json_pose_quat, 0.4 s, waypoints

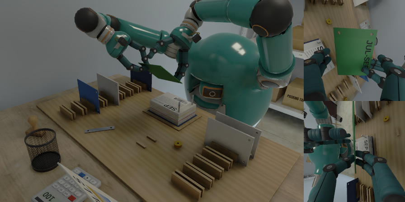R 428 -82 228, -59 50 -63, 73 1 -68, 0, tips 0 -6 145, 12 8 146, -12 7 146. L 394 -18 233, 72 1 -70, 66 -33 67, 116, tips 0 67 146, 12 -66 146, -12 -66 146. Base. Camera 963 488 512, -62 -62 -48, -71 70 2
{"right": {"position": [0.428, -0.082, 0.228], "rotation": [0.421, -0.697, -0.574, 0.079], "gripper": 0.000, "thumb": [0.000, -0.006, 0.145], "index": [0.012, 0.008, 0.146], "middle": [-0.012, 0.007, 0.146]}, "left": {"position": [0.394, -0.018, 0.233], "rotation": [0.220, 0.750, 0.536, 0.320], "gripper": 0.116, "thumb": [0.000, 0.067, 0.146], "index": [0.012, -0.066, 0.146], "middle": [-0.012, -0.066, 0.146]}, "base": [0.000, 0.000, 0.000]}

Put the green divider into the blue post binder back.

{"right": {"position": [0.429, -0.080, 0.228], "thumb": [0.000, 0.018, 0.131], "index": [0.012, -0.010, 0.137], "middle": [-0.012, -0.012, 0.137]}, "left": {"position": [0.407, -0.020, 0.217], "rotation": [0.213, 0.752, 0.542, 0.308], "gripper": 0.093, "thumb": [0.000, 0.055, 0.146], "index": [0.012, -0.053, 0.146], "middle": [-0.012, -0.054, 0.146]}}
